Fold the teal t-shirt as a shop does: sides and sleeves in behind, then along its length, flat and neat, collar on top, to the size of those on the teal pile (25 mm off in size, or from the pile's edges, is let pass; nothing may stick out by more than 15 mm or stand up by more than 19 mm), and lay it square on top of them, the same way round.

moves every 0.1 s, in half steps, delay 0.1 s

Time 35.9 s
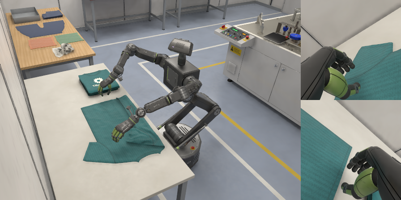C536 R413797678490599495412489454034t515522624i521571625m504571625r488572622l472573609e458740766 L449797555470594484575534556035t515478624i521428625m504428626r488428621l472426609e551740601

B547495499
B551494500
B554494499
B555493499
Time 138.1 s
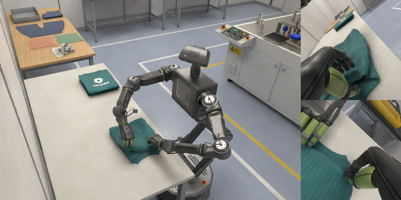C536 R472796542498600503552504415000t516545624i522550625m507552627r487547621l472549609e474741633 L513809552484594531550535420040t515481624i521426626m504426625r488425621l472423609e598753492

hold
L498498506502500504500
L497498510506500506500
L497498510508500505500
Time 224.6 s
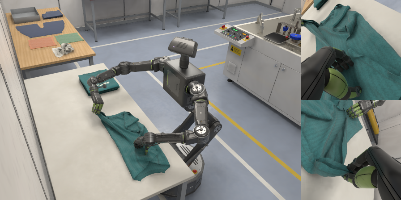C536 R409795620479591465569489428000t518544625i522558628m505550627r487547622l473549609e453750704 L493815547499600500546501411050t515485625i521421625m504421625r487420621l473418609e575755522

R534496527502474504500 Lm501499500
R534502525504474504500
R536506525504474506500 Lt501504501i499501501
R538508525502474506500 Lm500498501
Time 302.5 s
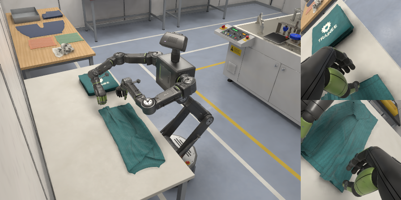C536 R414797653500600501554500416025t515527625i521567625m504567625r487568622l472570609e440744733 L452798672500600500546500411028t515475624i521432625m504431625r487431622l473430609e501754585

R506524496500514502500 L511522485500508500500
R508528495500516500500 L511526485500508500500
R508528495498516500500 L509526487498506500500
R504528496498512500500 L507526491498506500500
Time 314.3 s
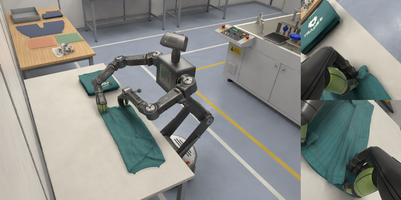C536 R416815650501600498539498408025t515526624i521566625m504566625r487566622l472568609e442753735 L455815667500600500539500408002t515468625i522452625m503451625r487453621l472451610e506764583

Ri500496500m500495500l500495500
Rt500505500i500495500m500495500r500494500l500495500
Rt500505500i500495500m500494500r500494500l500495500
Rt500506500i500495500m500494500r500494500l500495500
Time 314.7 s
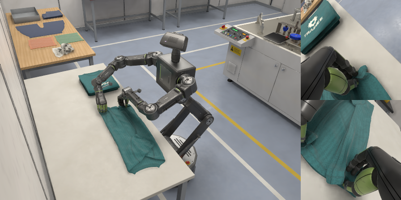C536 R416815650501600498539498408017t515529625i521562625m504561626r487560622l472562609e442753735 L455815667500600500539500408002t515468625i522452625m503451625r487453621l472451610e506764583

R504508502t500506500i500494500m500494500r500494500l500495500
Rt500502499i500494499m500493499r500494500l500495500
Ri500493500m500493499r500494500l500495500
Ri500494499m500492498r500495499l500495500
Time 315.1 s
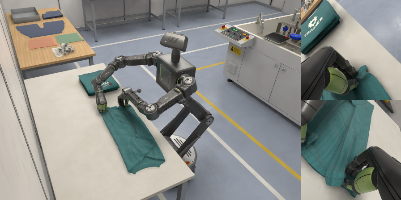C536 R416814650501600498539497408010t515531625i521557626m504556627r487552622l472556609e442753735 L455815667500600500539500408002t515468625i522452625m503451625r487453621l472451610e506764583

R502508502502500500500i500493499m500498499l501495500
Rt501506499i500496499m500497498
Rt501514496i499493497m501495497
Rt502522493i499489495m501492496l500499500
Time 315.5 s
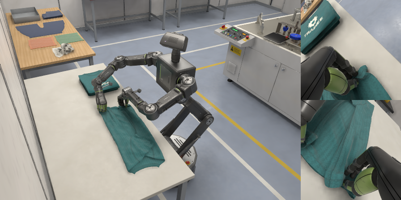C536 R416815650501600498539498408008t515530625i521552626m504554626r487547621l472550609e442753734 L455815667500600500539500408002t515468625i522452625m503451625r487453621l472451610e506764583

Rt502522492i499489495m501492497
R504508502
hold
Rt502519493i498489496
hold
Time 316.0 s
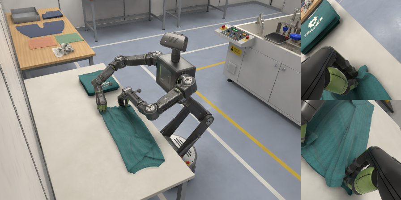C536 R416815650501600498539498408000t515536623i522550625m505551626r487547621l472549609e442753734 L455815667500600500539500408002t515468625i522452625m503451625r487453621l472451610e506764583

Rm500492497
R502510502t502520493i498489495
hold
Rt503521492i499488495
R502508504
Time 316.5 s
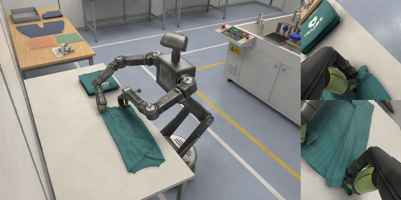C536 R416815650501600498539498408000t514536624i520549625m504551626r487547621l472549609e442753734 L455815667500600500539500408002t515468625i522452625m503451625r487453621l472451610e506764583

hold
Rt502522492m501491496
hold
hold
R504502502i495489495 L504498498
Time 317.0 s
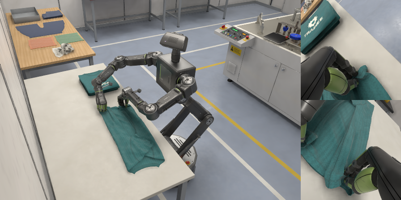C536 R416815650501600498539498408000t515536624i525548625m505551626r487547621l472549609e442753735 L455815667500600500539500408002t515468625i522452625m503451625r487453621l472451610e506764583

R506494500 L504490496
R508482495502500500500i496488495 L506480494
R507472491504500502500i498487494 L507468491
R509466489 L507464491
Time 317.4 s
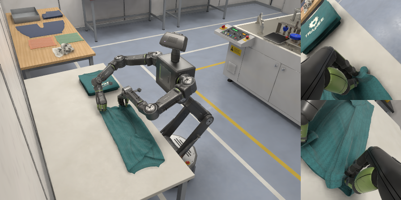C536 R416812650501600499539499408000t514537624i521550625m505550626r487547621l472549609e441752735 L455812666500600500539499408001t515467625i522452625m503451625r487453621l472451610e506763582

R509464489i500486494 L507464491
R507464489 L507466489
R507464487 L507466487
R509466485 L509466485
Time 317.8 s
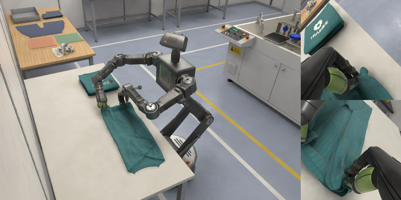C536 R417805648500600500539500408000t514537624i521550625m505550626r487547621l472549609e441748734 L456805664500600500540500408001t515467625i522452625m503451625r487453621l472451610e506759579

R509468485 L509468485
R509468485 L509468485
R509470485 L509470485
R507474487 L507474487500502500500
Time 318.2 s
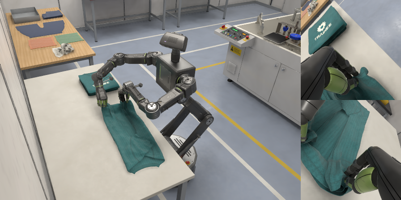C536 R419799645500600500539500408000t514537624i521550625m505549626r487547621l472549609e440745732 L458798661500600500540500408001t515467625i522452625m503451625r487453621l472451610e507756576

R505480490 L505482492
L504490496
hold
hold
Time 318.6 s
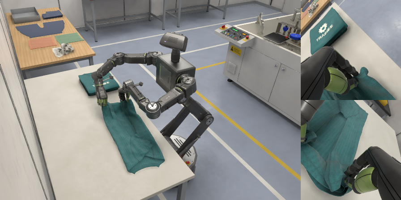C536 R419796643500600500539500408000t514537624i521550625m505549626r487547621l472549609e440743731 L458795659500600500539500408001t515467625i522452625m503451625r487453621l472451610e508754575

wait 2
R498500500 L502500502
R492504501 L500504506
R486510501 L499508510500498500500
R480514504 L499508510
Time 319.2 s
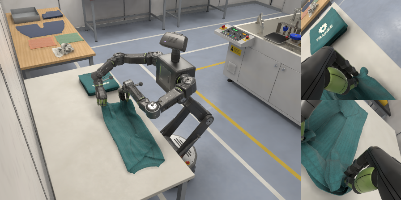C536 R418796643500600500539500408000t514537624i521550625m505549626r487547621l472549609e440744731 L458796660500600500539500408001t515467625i522452625m503451625r487453621l472451610e507754575

R483518507 L499510512
R487520509500498502500 L499512512
R489520511 L499512510
R491520513 L499512508
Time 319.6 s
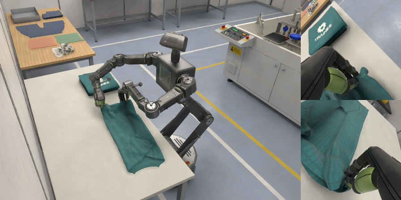C536 R414801645500600500540500408000t514537624i521550625m505550626r487547621l472549609e440746729 L457798663501600500540499408001t515467625i522452625m503451625r487453621l472451610e506756578

R493522515 L498512506
R497522514 L498510506
R503522516 L498508504
R509522515 L500506504
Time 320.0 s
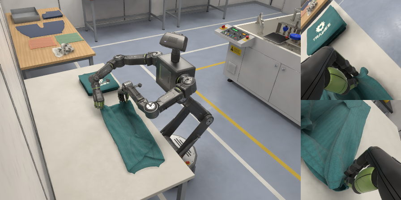C536 R412806648500600500540500408000t514537624i521550625m505550626r487547621l472549609e440748730 L456801665500600500540500408001t515467625i522452625m503451625r487453621l472451610e505757579

R513520515496500496500
R517518513490500495500
R515514511488500495500 L502498500
R513508509490500495500
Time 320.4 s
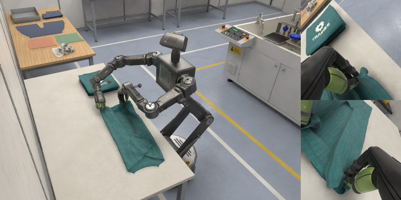C536 R414811651502600496540496408000t514537624i521550625m505550626r487547621l472549609e441752735 L456802665500600500540500408001t515467625i522452625m503451625r487453621l472451610e505758580

hold
hold
R504498498
hold
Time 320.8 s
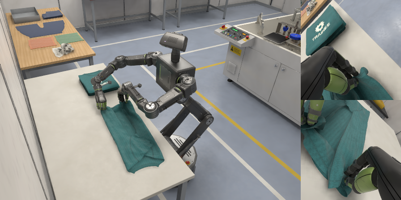C536 R415812652505600492540491409000t514537624i521550625m505550626r487547621l472549609e442754737 L456802665500600500540500408001t515467625i522452625m503451625r487453621l472451610e505758580

hold
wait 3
Rt503517494i499491496m499496497r500503501l499503501
Rt501501499i500506501m499510500r499513502l497513502
Rt501484501i500520502m499523500r499522501l499525501
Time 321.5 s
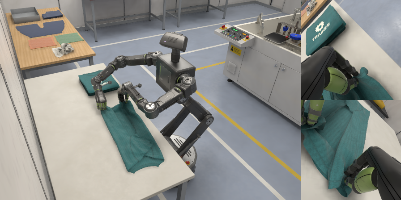C536 R415812652505600492540491409000t514537624i521551626m504550626r487549622l472551610e442754737 L456802665500600500540500408001t515467625i522452625m503451625r487453621l472451610e505758580

Rt501478501i500523500m500528501r500522500l501525499
Rm500518499r501513499
Ri500511498r501510499l502508499
Rm500501499
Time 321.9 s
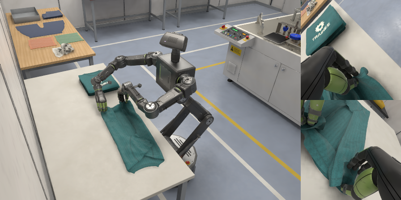C536 R415812652505600492540491409042t515518625i521573626m504577626r487572622l472577610e442754737 L456802665500600500540500408001t515467625i522452625m503451625r487453621l472451610e505758580

Ri500503500
hold
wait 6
R502488502496500498500
R502480504492500497500
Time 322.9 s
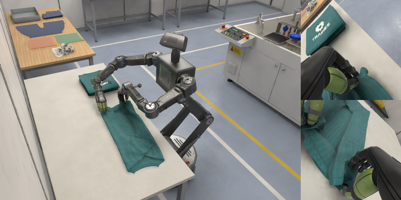C536 R415812652505600492540491409047t515516624i521577626m504577625r487577622l473580610e442754737 L456802665500600500540500408001t515467625i522452625m503451625r487453621l472451610e505758580

R501474508488500495500
R501470514483500493500
R504476526479500492500
R509486533479498490500
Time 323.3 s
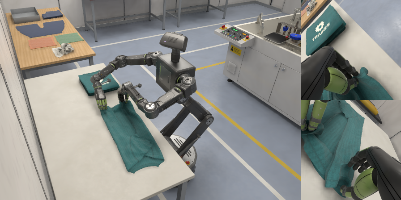C536 R415807653509598483539481410047t515516624i521577626m504577625r487577622l473580610e443754741 L456802665500600500540500408001t515467625i522452625m503451625r487453621l472451610e505758580

R513494535479498490500
R517498533479498490500
R525504532479498490500
R530510528481498491500
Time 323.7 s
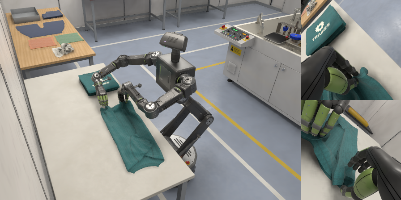C536 R417806660517593467538463415047t515516625i521577626m504577625r487577622l473580610e447758749 L456802665500600500540500408001t515467625i522452625m503451625r487453621l472451610e505758580

R532516524485500493500
R532516522487500493500
R527514518490498495500
R519510511494498496500
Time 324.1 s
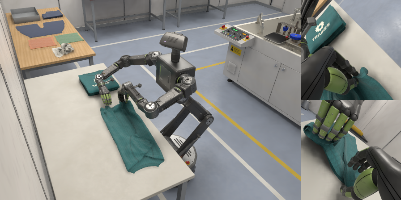C536 R424809666522587456535451420047t515516625i521577626m504577625r487577622l473580610e452762757 L456802665500600500540500408001t515467625i522452625m503451625r487453621l472451610e505758580

R510504503
hold
R504498500500500500500
hold
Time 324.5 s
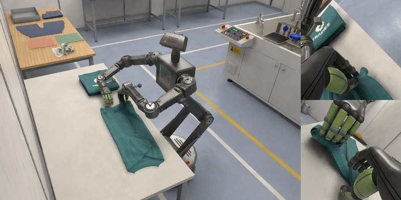C536 R426810667524585454535448422047t515516625i521577626m504577625r487577622l473580610e453763758 L456802665500600500540500408001t515467625i522452625m503451625r487453621l472451610e505758580

hold
R506498498500504500500 L502496498e498490498
R512498495500508500500 L504492498e500490496
R517498491500512502500 L504488496
R521498488498516502500 L504486496
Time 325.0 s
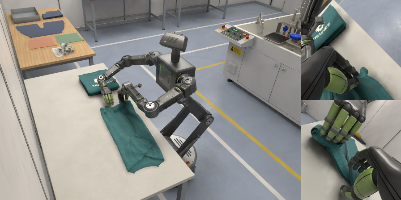C536 R427810667523585453533448421047t515516624i521577626m504577625r487577622l473580610e454763760 L456802665500600500540500408001t515467625i522452625m503451625r487453621l472451610e505757579

R521500488498516502500 L504484496
R521500486500516502500 L504484498
R523500486500518502500 L504484496
R523500488498516502500 L504486496
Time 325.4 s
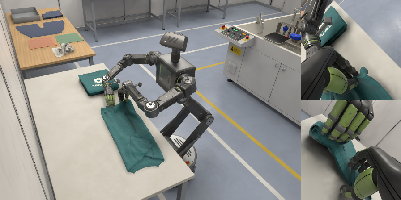C536 R431811664516585450524448418047t515516624i521577626m504577625r487577622l473580610e457762765 L456799664500600500540500408001t515467625i522452625m503451625r487453621l472451610e505755579

R517498491498512502500 L504488498
R514496493500510502500 L504492498502500502500
L502494498
L502496500500500500500
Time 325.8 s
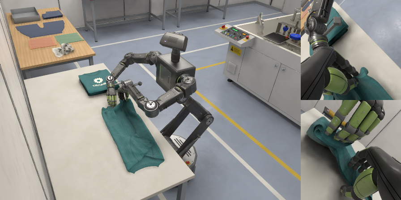C536 R434811662510585449516448416047t515516624i521577626m504577625r487577622l473580610e460761768 L456797664500600500540500408001t515467625i522452625m503451625r487453621l472451610e506755578

hold
hold
R504498500 L504498498
hold
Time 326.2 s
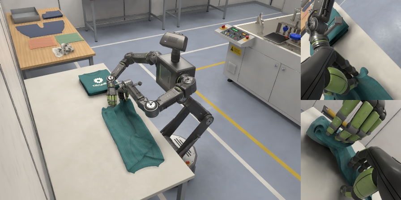C536 R434811662509585449515448416047t515516624i521577626m504577625r487577622l473580610e460761768 L456797664500600500540500408001t515467625i522452625m503451625r487453621l472451610e505754578

hold
L502498500
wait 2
R506498496
R509498489
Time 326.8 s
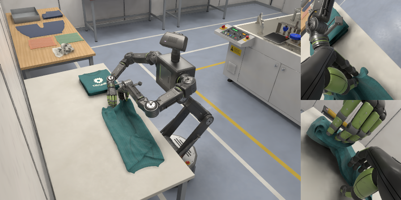C536 R435811662509585449515448416047t515516624i521577626m504577625r487577622l473580610e460761769 L456797664500600500540500408001t515467625i522452625m503451625r487453621l472451610e505755578

R513498485
R515498481
R514498479
R512498477498500498500
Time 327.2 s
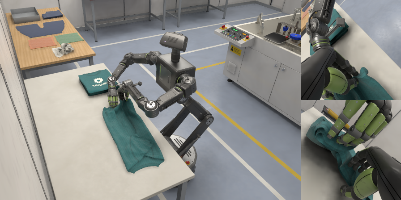C536 R437811659509585449516448416047t515516625i521577626m504577625r487577622l473580610e459761767 L456797664500600500540500408001t515467625i522452625m503451625r487453621l472451610e505755578

R512498477
R510498477500500500500
R506496477
R500496476
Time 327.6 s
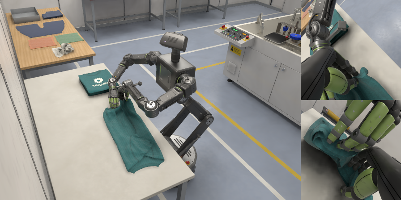C536 R439811654510585448515447416047t515516625i521577626m504577625r487577622l473580610e458763765 L456797664500600500540500408001t515467625i522452625m503451625r487453621l472451610e505755578

R492498479
R489498483
R485498485
R481498489
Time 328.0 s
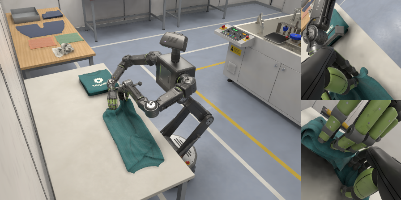C536 R437811650510585448515447416047t515516625i521577626m504577625r487577622l473580610e455764761 L456797664500600500540500408001t515467625i522452625m503451625r487453621l472451610e505754578

R483496493
R490496495
hold
hold
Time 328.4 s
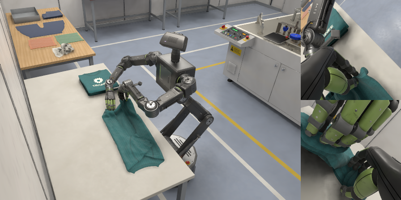C536 R433811648510585448515447416047t515516624i521577626m504577625r487577622l473580610e454764758 L456797664500600500540500408001t515467625i522452625m503451625r487453621l472451610e505754578

hold
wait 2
R499496508t500505500i500497500m500499500r500494500l500494500
R495492516t501514498i500493499m500497499 L502500500
R492488527t501521496i500489498m500494499 L502502502
